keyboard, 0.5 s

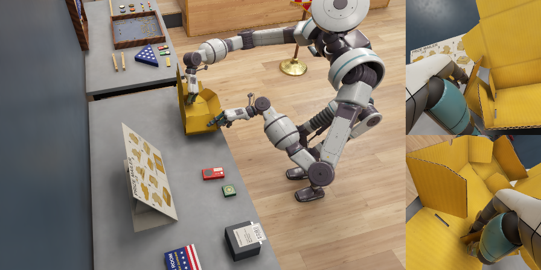R -110 1278 1490, -31 95 -8, 19 -2 -98, 0, tips 19 46 153, 30 62 153, 6 63 153. L 64 1233 1243, -59 81 6, 74 50 45, 86, tips 21 14 152, 23 -130 153, 8 -54 93. Base. Camera 1303, -1 72 69, 100 2 0

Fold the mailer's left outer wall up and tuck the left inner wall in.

L> a21 r16 w21 i1 q4 l2 x4 index -1 1 0
